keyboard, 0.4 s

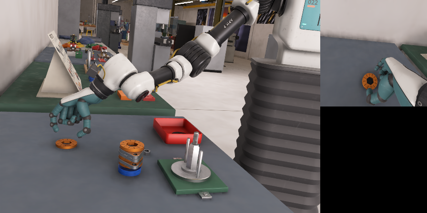R -218 299 768, -10 95 -29, -95 0 32, 39, tips 15 10 114, 15 84 116, 6 44 75, -10 40 66, -21 39 60. Base. Camera 333, 3 25 97, 99 -11 0

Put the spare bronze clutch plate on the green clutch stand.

> f1
